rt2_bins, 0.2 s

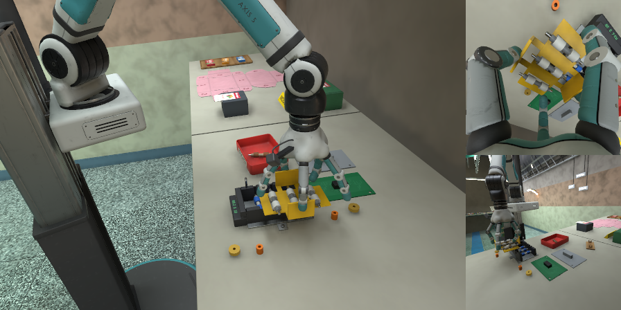R 417 -411 133, 0 -1 -100, 62 78 0, 101, tips 0 -65 146, 89 -29 145, 38 59 146, -24 33 145, -90 -29 145. Base. Camera 63 -825 555, 36 77 -52, 88 -47 -9

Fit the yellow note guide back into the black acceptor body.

0 132 160 142 128 128 128 116 128 128 128 128 128 128 129 127 128 128 128 128 128 128 128 128 128 128
